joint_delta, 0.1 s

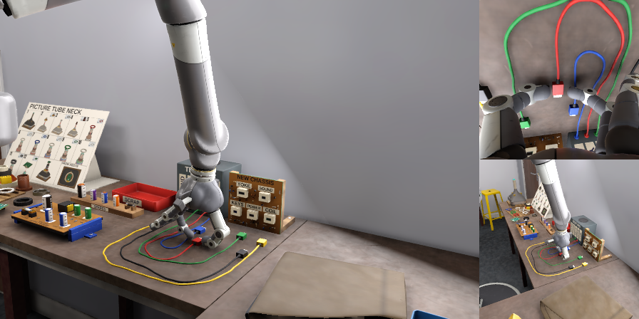R joints 20 63 10 101 -8 18 -116, 577 -57 8, 5 14 -99, -17 98 13, 28, tips 0 -27 157, 30 120 161, 0 25 160, -30 120 161. Torso joints 877. Base. Camera -124 -789 465, 74 63 -23, 66 -75 3

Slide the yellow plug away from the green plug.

R503493501503498506498501t500500500i500503497m500500500r500503497 B500500500
